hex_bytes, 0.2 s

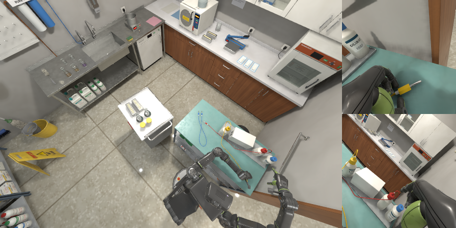R 770 1094 -34, 10 97 23, 40 -25 88, 71, tips 15 -12 123, 15 104 124, 7 43 74, -10 40 66, -21 39 60. L 788 1516 -73, 6 97 -25, -97 1 -23, 12, tips 17 -28 107, 18 -66 107, 6 -44 74, -10 -40 66, -22 -39 60. Base. Camera 1513, 0 91 40, 100 -1 0

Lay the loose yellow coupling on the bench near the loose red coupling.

8067FD7FC8008008004228008008008008008008008008008008008008008008007E480282D80E800808E0E800800800800800800800800800800800800800800800800800800
